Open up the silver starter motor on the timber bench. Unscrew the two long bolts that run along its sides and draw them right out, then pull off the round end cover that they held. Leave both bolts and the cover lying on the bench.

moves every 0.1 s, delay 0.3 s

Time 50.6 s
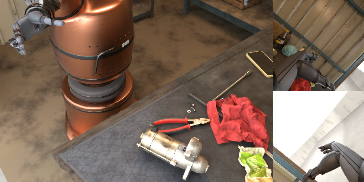C544 R445581379567483428428504431081t513490603i518589604m503590605r489590602e394534458 L572598462461495408408502539081t513510603i518411604m503411605r489410602e541541546

hold
R500502500 L500502500
R500507500e500507500 L500507500e500507500
R500514500e500515501 L500514500e499515501
R499521500e500521500 L500520501e500521500
R499525500e499524496 L500525501e502524498
R500525500e499524496 L500525500e503524498
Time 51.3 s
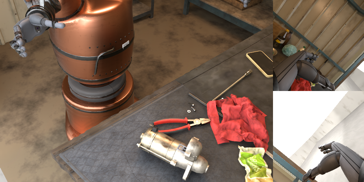C544 R446583379567483428428504431081t513490603i518589604m503590605r489590602e394535458 L572600462461495408408502539081t513510603i518411604m503411605r489410602e541542546

R500521500e500521499 L500522500e501521500
R500519501e500520500 L500519500e500520500
R500519501e500520500 L500519500e500520500
R500519500e501519501 L500519500e499520500
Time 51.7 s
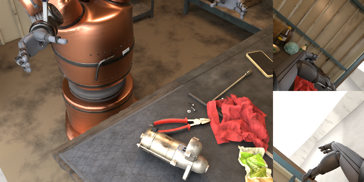C544 R445594379567483428428504431081t513490603i518589604m503590605r489590602e394545457 L572610462461495408408502539081t513510603i518411604m503411605r489410602e542552545

R500520500e501520501 L500520500e499521500
R500520500e500521500 L500520500e500521500
R500521500e500521500 L500520500e500521500
R500519500e500520501 L500519500e499520501
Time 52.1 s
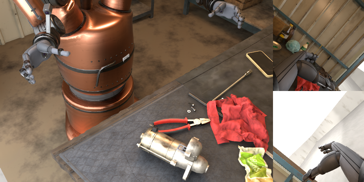C544 R445602379567483428428504431081t513490603i518589604m503590605r489590602e394554457 L572619462461495408408502539081t513510603i518411604m503411605r489410602e542560545

R500515501e500517505 L500515501e497517502
R500508501e501511505 L499509501e497511502
hold
hold
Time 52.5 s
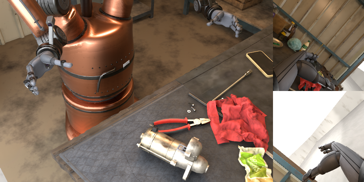C544 R445611379567483428428504431081t513490603i518589604m503590605r489590602e394563457 L572628462461495408408502539081t513510603i518411604m503411605r489410602e542569546

R499501500
hold
hold
R500500500t504502501i500502499
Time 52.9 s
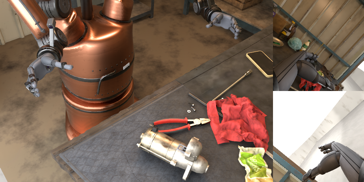C544 R446612379567483428428504431081t513490603i518589604m503590605r489590602e394565459 L572629462461495408408502539081t513510603i518411604m503411605r489410602e541572546

Rt528520501i501511495m500507499r500503499
Rt548546491i503519490m500518495r499510496
Rt544567474i504527480m500527490r497520490
Rt512574461m500525487r497522487
Rt487555468m500520486
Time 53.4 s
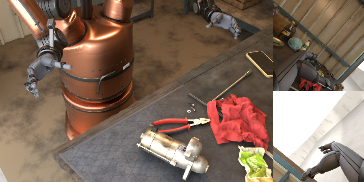C544 R445612379567483428428504431081t522494605i518591603m503591605r489591602e394566458 L572629462461495408408502539081t513510603i518411604m503411605r489410602e541572546

Rr499508493
Rt490508497i500501499m500504496
Rt496496504i495483512m500482513r500494504
Rt494484509i493456521m500441516r501462515
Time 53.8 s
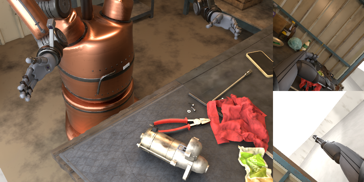C544 R445612379567483428428504431031t561576568i521615587m503623591r486614589e394566458 L572629462461495408408502539081t513510603i518411604m503411605r489410602e541572546

Rt486472509i494436515m501417488r504428499
Rt476464501i498446504m502434464r505430467
Rt477469495i500469497m501470464r504459459
Rt483479495
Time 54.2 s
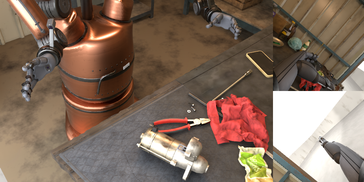C544 R445612379567483428428504431007t547579570i517595601m503602603r486604595e394566458 L572629462461495408408502539081t513510603i518411604m503411605r489410602e541572546

Rt493492498i500496499m501498494
Rt497498498m500500496r500499495
R504504502504500499500t499499499r500500495 L497501495501502496500t500489501i500512501m500512500r500512500
R512511506511501498500m500501498 L492502487502504489500
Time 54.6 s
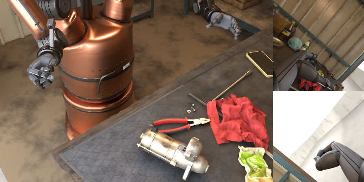C544 R445612379567483428428504431000t523541571i514543605m505536567r492534561e394566458 L572629462461495408408502539081t513510603i518411604m503411605r489410602e541572546

R518515509516502497500t499499499 L488503480503506485500t500487500i500512500m500512500r500511500
R519516510518502496500t499499499 L486504478504507483500t500489500i500511500m500512500r500512500
R518517510518502496500t499500499 L486503479504507483500t500496500i500502500m500502500r500507500
R519518510518502496500t499500499 L485503479504507483500t500486500i500508500m500505500r500506500
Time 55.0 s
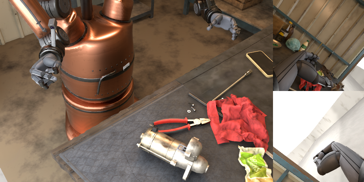C544 R447615380567487427427510432000t519538569i514541605m505537563r492533556e395565459 L570630460458500409409508542069t513502605i518421606m503420605r489419602e541573545

R519518510518502496500t499500499 L485503479504507483500t500495500i500502500m500502500
R519517510518501496500 L485504479504507483500t501485498i500508499m500506499
R518517510518501496500 L485503479504507483500t500503500i500500499m500502500
R518517509518502496500 L486503479504507483500i500499500m500501500
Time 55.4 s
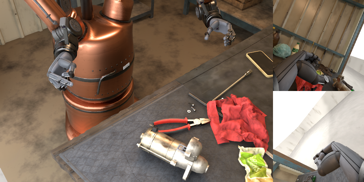C544 R456623384564503423427532440000t518537568i514541605m505537563r492534555e398563459 L564632451451516414419528552050t513491605i518429606m503428605r490429602e541574539

R518517509518502497500 L486503478504507484500
R519517509518501497500 L485504478504507484500t500503500
R518517509518501496500 L485503479504507483500
R518517509518502496500 L485503479504507483500
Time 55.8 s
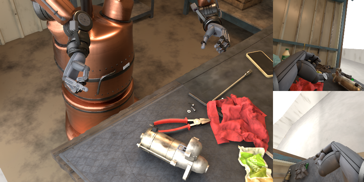C544 R464631388563519425428551453000t518537568i514541605m505537563r492534555e401564458 L558634442449534421434544561042t513487604i518433605m503432605r490431602e540575534

R518518509518502496500 L485503479504507483500
R518518508518502496500 L484503478504507483500
R518517508518502496500e504514484 L484503479504506483500
R518517509518502496500 L484503479504506483500
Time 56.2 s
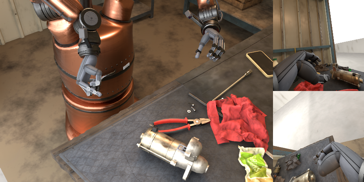C544 R472639392563535430431566471000t518537568i514541605m505537563r492534555e404566455 L551636432451551429453554570045t513490605i518432605m503432605r490431602e537575528

R518518509518501496500 L485504479504507483500
R519518509518501496500 L485503478503507483500
R518518508518502496500 L484504479503507483500
R517518508518502496500 L484503479504507484500
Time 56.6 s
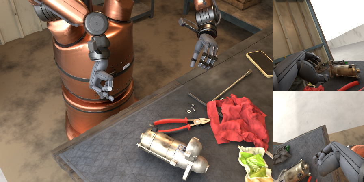C544 R480647396563549440434575492000t518537568i514541605m505537563r492534555e406571448 L545639423460566437475559577045t513490605i518432605m503432605r490431602e533575522

R518518509518501496500 L484503479504507483500
R518518508518501496500 L484503478504507483500e483501482
R517525504514501497500 L483504478504507483500
R515536497 L483504479504506483500
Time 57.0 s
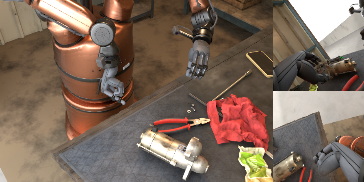C544 R488656400566559453440578514000t518537568i514541605m505537563r492534555e409579440 L539641414472578444499558582045t513490605i518432605m503432605r490431602e529576516

R511534496 L484504479504506483500
R505517498500500500500 L484503479503507483500
L483504480503507483500
L483504479504507483500
